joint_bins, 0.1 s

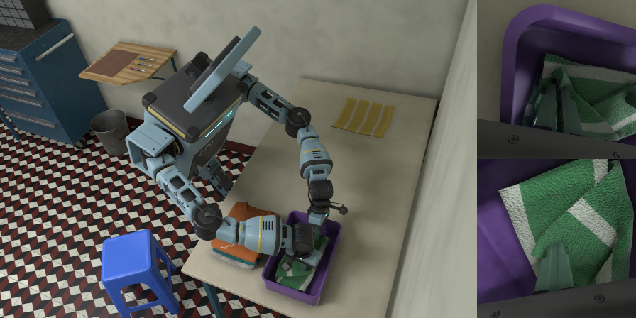R joints 102 22 -88 54 -96 79 -62, 640 -202 810, -1 5 -100, -100 -7 1, 0. L joints 103 -2 -95 47 -89 60 57, 621 -63 810, 11 -30 -95, 14 -94 32, 5. Torso joints 416. Base. Camera 1015 -829 2118, -49 51 -70, 80 58 -13

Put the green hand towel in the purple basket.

128 128 128 127 128 127 128 1 128 128 128 128 128 128 128 14 128 128 128 128
